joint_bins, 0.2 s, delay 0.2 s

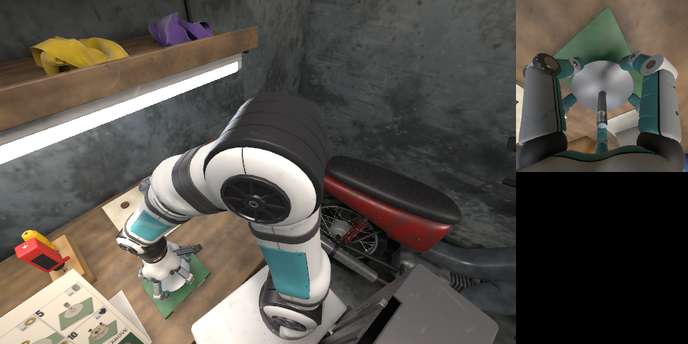R joints -36 4 137 0 39 -66, 343 211 56, 0 0 -100, -22 98 0, 94, tips 0 -54 146, 52 -17 146, 33 45 146, -32 45 146, -52 -16 146. Torso joints 632. Base. Camera 6 139 730, 56 -43 -71, -61 -79 0

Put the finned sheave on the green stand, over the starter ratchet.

128 128 128 128 128 128 128 128 114 133 150 121 135 137 140 134 119 141 135 105 120 135 128 128 128 128
